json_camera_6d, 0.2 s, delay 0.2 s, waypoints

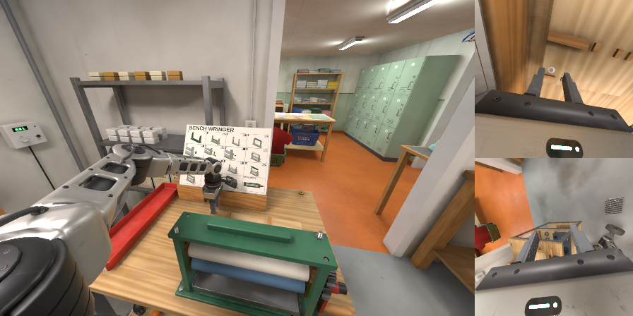R 451 214 30, 29 64 71, -9 76 -64, 61. L -98 222 704, 0 91 42, -20 41 -89, 36. Base. Head 37 25. Camera 536, 0 -91 -42
{"right": {"position": [0.451, 0.214, 0.030], "rotation": [0.952, -0.124, -0.279, -0.090, 0.760, -0.644], "gripper": 0.061}, "left": {"position": [-0.098, 0.222, 0.704], "rotation": [0.980, 0.082, -0.182, -0.199, 0.409, -0.891], "gripper": 0.036}, "base": [0.000, 0.000, 0.000], "head": [0.654, 0.431]}

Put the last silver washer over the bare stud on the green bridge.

{"right": {"position": [0.450, 0.214, 0.031], "rotation": [0.952, -0.125, -0.280, -0.089, 0.760, -0.643], "gripper": 0.061}, "left": {"position": [-0.098, 0.239, 0.712], "rotation": [0.978, 0.087, -0.191, -0.210, 0.406, -0.890], "gripper": 0.036}, "base": [0.000, 0.000, 0.000], "head": [0.652, 0.431]}
